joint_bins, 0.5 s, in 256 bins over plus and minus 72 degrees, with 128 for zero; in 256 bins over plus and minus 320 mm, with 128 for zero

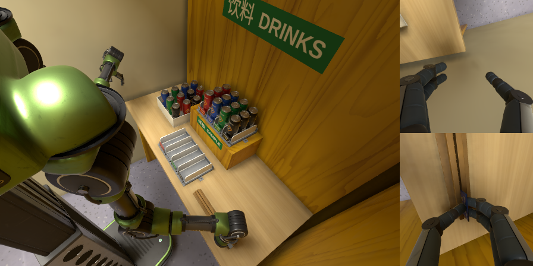R joints 49 -5 93 -10 -103 -34, 322 -485 44, 35 -10 -93, 89 -26 37, 0, tips 0 -9 145, 12 7 146, -12 7 146. L joints 34 26 78 -41 -103 -73, 515 601 212, 19 18 -97, -82 58 -5, 72, tips 0 45 146, 12 -44 146, -12 -44 147. Torso joints 813. Base. Camera 45 -471 1010, 52 38 -77, 65 -76 6

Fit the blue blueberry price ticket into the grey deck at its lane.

128 127 135 128 122 127 0 128 129 127 128 126 127 128 127 127 128 128 128 128 128 128 147 128 128 128 128 128 128 128 128 128 128 128 128 128
